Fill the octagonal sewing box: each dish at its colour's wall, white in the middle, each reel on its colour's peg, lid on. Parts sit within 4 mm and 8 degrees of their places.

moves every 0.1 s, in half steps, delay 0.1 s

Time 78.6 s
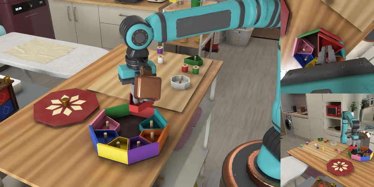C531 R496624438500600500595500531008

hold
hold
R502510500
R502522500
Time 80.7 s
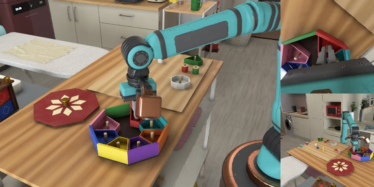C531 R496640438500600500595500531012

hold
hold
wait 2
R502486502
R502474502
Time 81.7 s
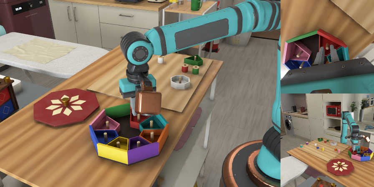C531 R497632440500600500595500531019

R550442584500508500500
R572458619500512500500
R586474646500516500500
R594486657500520500500
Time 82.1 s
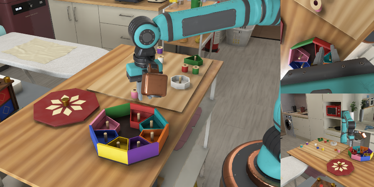C531 R505626454500600500596500526022

R595494661500522500500
R597498663500522500500
R597498663502522500500
R599498663502522500500
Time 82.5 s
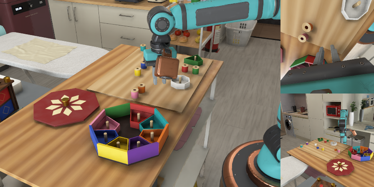C531 R521625482500600499599500514022

R597498663502522500500
R597498665502522500500
R597498665502522500500
R599498665502522500500
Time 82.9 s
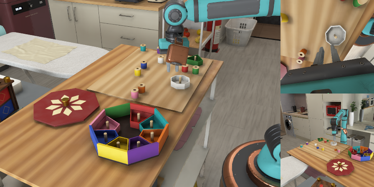C531 R536625507500600499600500502022

R599498665502522498500
R599500665502522498500
R597500663502522498500
R597500663502522498500
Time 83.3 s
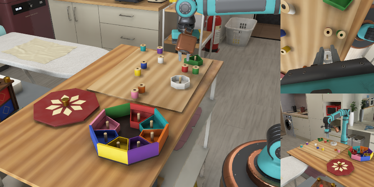C531 R549625529500600499600500492022

R592510655502520498500
R585520642502518498500
R565538609
R545548573502508500500
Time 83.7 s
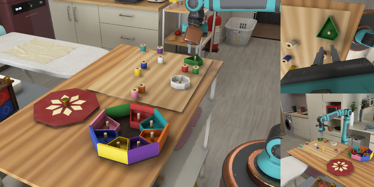C531 R562628551500600499598500483022

R523548540
R511540517
R506526506
hold
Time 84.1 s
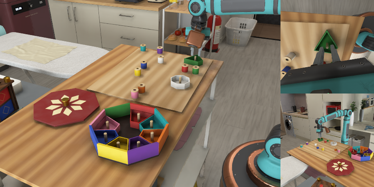C531 R565635556500600499598500481022

hold
hold
R500498498
hold
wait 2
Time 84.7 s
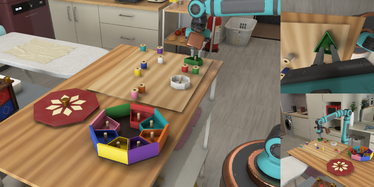C531 R565635556500600500598500481022

R500498498
R500498496
hold
hold
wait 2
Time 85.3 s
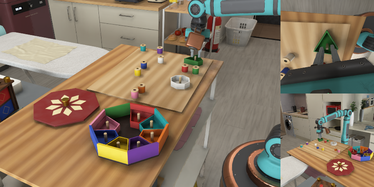C531 R565635555500600500598500481022

R502506498
R502512498
R502518498
R500518498
R500516498
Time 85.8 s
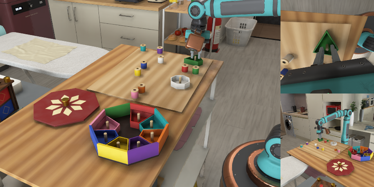C531 R565638555500600500598500481022

hold
R502506500
hold
R502500500500500500477
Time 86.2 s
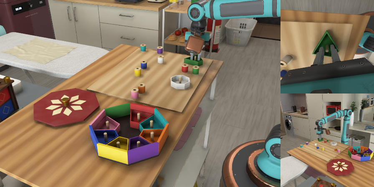C531 R565639555500600500598500481022

hold
hold
hold
hold
hold
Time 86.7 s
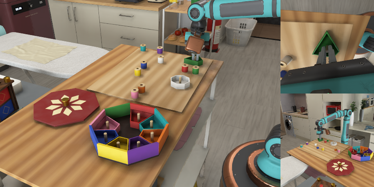C531 R565640555500600499598500481008

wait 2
R502484498
R502470498
R502450498
R500434496
R489422483
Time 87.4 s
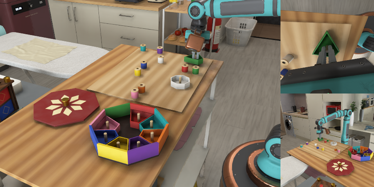C531 R565634555500600499598500481008

R476418464
R451428429500502500500
R429444395500504500500
R413466370500506500500
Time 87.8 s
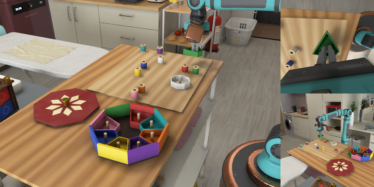C531 R559623547500600500598500480008

R403480357500506500500
R400492353
R398496351498506502500
R398498351498506502500
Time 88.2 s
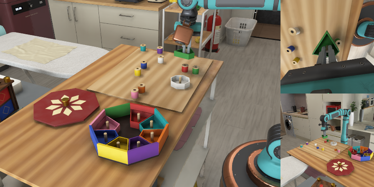C531 R545620528501600501597499477008

R398500351498506502500
R398500351498506502500
R398500351498506502500
R398498349498506502500
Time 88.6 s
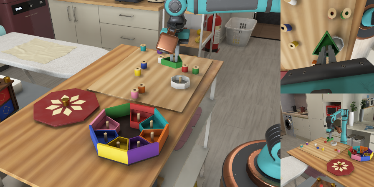C531 R529621506501600500597500474008

R398498349500506502500
R398498351500506500500
R398500351500506500500
R398500351498506500500
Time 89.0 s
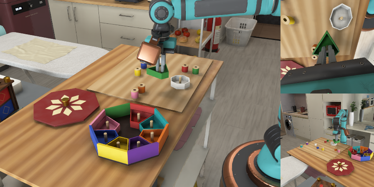C531 R513620483500600501596500471008

R398500351498506502500
R400500351498506502500
R400500353498506502500
R403502359
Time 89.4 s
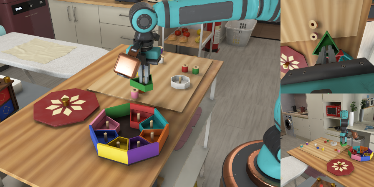C531 R496621458500600500595500467008

R410506372498504502500
R429514397
R451520427
R473516458
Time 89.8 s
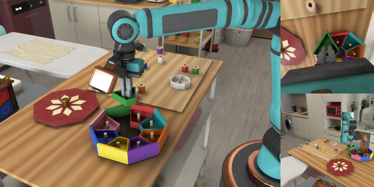C531 R483622440500600500594500466008

R487510479
hold
hold
hold
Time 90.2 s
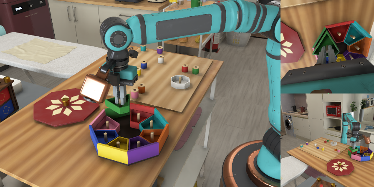C531 R481624437500600500594500466008

hold
hold
R502496502
R504496504
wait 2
R504496502
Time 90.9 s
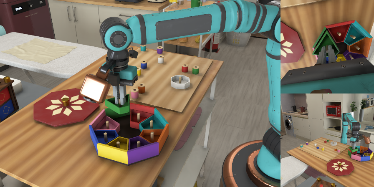C531 R481624438500600500594500466008

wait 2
R502508502500502500500
R502520502
R502534504
R502540504
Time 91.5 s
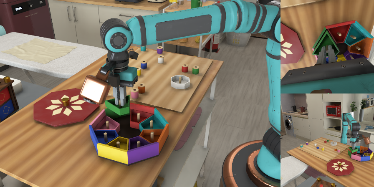C531 R481627438500600500594500465008

R502540504
R500536504
R502528504
R502520502
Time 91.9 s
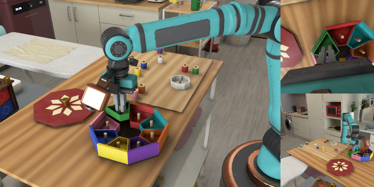C531 R481633438500600500594500465008

R502512502
hold
hold
hold
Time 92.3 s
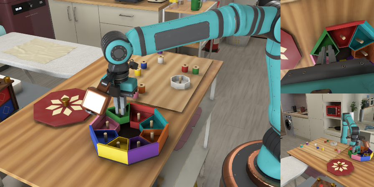C531 R481635439500600500594500465008

hold
R502506500
R502516500
R502524500
R504526500
R504520500
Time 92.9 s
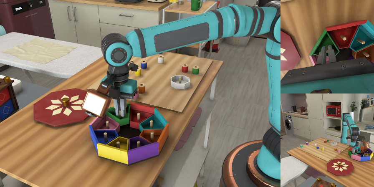C531 R481638438500600500594500465008

R504512500500500500511
hold
R502500502
hold
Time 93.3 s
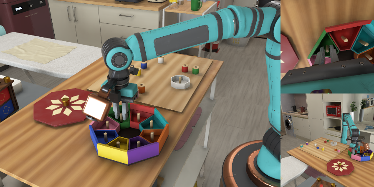C531 R481640438500600500594500465019

R502498502
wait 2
R502486500
R502474500
R502456500
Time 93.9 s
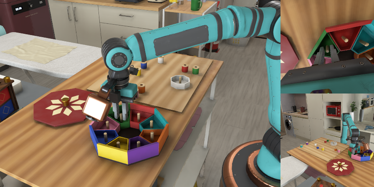C531 R481638438500600500594500465019

R506444504
R517436517
R536434536500500500504
R564442566
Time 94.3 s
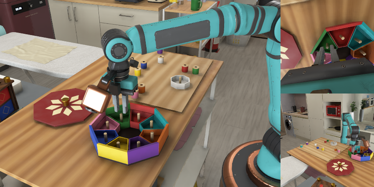C531 R483629441500600500594500465023

R590456594
R608474616
R618486628
R621492632
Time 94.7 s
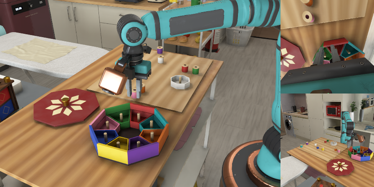C531 R497625456500600499594500465023

R623496633
R625496633
R625498633
R625498635
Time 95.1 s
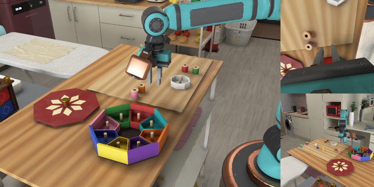C531 R518625479500600499594500465023

R623502633
R616510626
R605524611
R577538583
